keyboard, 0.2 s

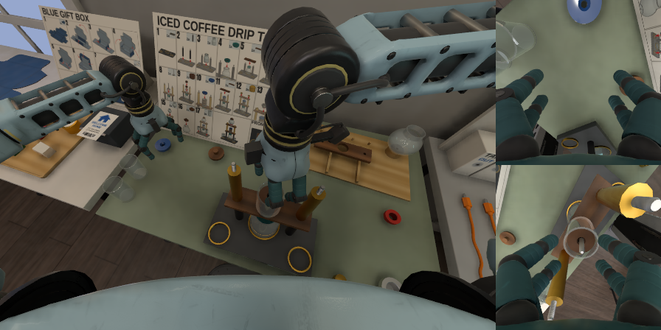R 48 318 160, 0 100 0, 26 0 -97, 46, tips 19 -31 131, 19 31 131, -19 31 131, -19 -31 131. L -259 469 370, 1 100 -1, 75 0 66, 82, tips 18 49 131, 19 -49 131, -19 -49 131, -19 49 131. Base. Head 0 58. Camera 1336, 0 85 53, 100 0 0

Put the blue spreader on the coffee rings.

R> d13 r14 w23 L> a23 f30 w31 e4 z2
